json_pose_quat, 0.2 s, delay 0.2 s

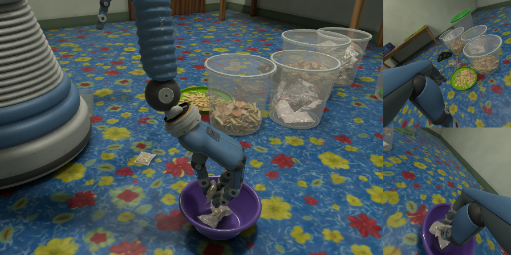R 419 -716 101, -2 2 -100, 72 -69 -3, 1, tips 26 53 197, 36 80 200, 8 79 199, -22 81 194. L 503 16 406, 0 0 -100, -100 0 0, 154, tips 26 17 196, 37 -167 198, 7 -168 200, -22 -169 194. Camera -35 -1237 679, 50 71 -49, 82 -57 1
{"right": {"position": [0.419, -0.716, 0.101], "rotation": [0.014, -0.920, -0.392, 0.005], "gripper": 0.001, "thumb": [0.026, 0.053, 0.197], "index": [0.036, 0.080, 0.200], "middle": [0.008, 0.079, 0.199], "ring": [-0.022, 0.081, 0.194]}, "left": {"position": [0.503, 0.016, 0.406], "rotation": [0.000, -0.707, 0.707, 0.001], "gripper": 0.154, "thumb": [0.026, 0.017, 0.196], "index": [0.037, -0.167, 0.198], "middle": [0.007, -0.168, 0.200], "ring": [-0.022, -0.169, 0.194]}}

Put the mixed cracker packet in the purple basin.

{"right": {"position": [0.416, -0.734, 0.056], "rotation": [-0.002, -0.920, -0.391, 0.000], "gripper": 0.032, "thumb": [0.026, 0.036, 0.198], "index": [0.037, 0.106, 0.202], "middle": [0.006, 0.107, 0.200], "ring": [-0.022, 0.105, 0.195]}, "left": {"position": [0.503, 0.016, 0.405]}}
